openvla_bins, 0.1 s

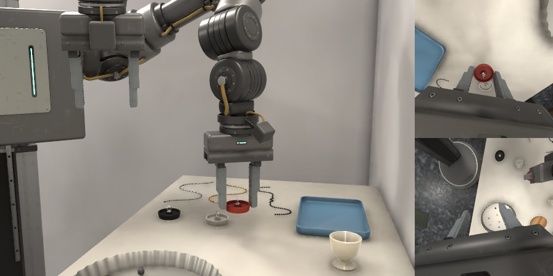R -147 -58 647, -3 94 34, 98 -4 18, 65. L 53 109 766, 1 99 17, -98 4 -18, 44. Camera 298, -1 -99 -17

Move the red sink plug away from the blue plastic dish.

131 131 130 132 133 129 151 122 135 119 128 128 128 93
